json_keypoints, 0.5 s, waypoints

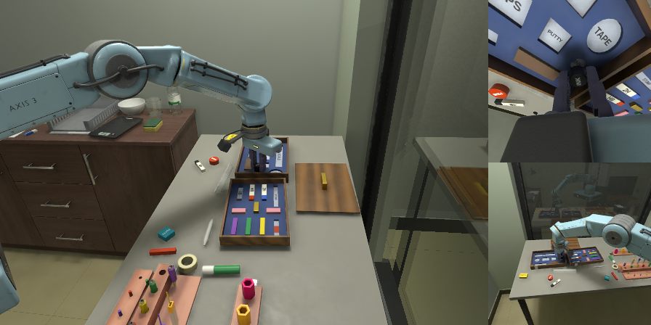R 760 -69 37, -1 1 -100, 6 -100 -1, 21. Camera 241 -637 486, 56 66 -50, 74 -67 -6
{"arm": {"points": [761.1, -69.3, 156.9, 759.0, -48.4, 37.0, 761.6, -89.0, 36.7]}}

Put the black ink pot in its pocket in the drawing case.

{"arm": {"points": [762.6, -69.4, 153.0, 761.2, -52.4, 32.9, 763.4, -87.2, 33.0]}}
